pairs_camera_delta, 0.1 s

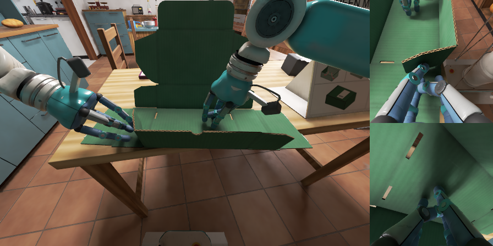R 83 -11 335, -21 68 70, -96 -27 -3, 0, tips 0 20 111, 15 0 130, 0 24 131, -17 0 130. L -132 13 277, 77 46 44, 45 9 -89, 0, tips 0 -19 110, 14 0 130, 0 -24 130, -18 0 131. Base. Head 0 43. Camera 1012, 0 -73 -68

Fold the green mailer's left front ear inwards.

R: position x=+1 y=+4 z=+2 rotation rx=-0.6 ry=+0.1 rz=-0.1 thumb thumb_x=+0 thumb_y=+1 thumb_z=-1 index index_x=+4 index_y=+0 index_z=+1 middle middle_x=+0 middle_y=-3 middle_z=-1 ring ring_x=-1 ring_y=+0 ring_z=+0 | L: position x=+28 y=-10 z=+7 rotation rx=-2.5 ry=-2.0 rz=+3.6 thumb thumb_x=+0 thumb_y=-4 thumb_z=-2 index index_x=+4 index_y=+0 index_z=+1 middle middle_x=+0 middle_y=+4 middle_z=+0 ring ring_x=+0 ring_y=+0 ring_z=+0 | base forward=+0 left=+0 turn_left=+0.0 | head pan=-0.1 tilt=+0.0
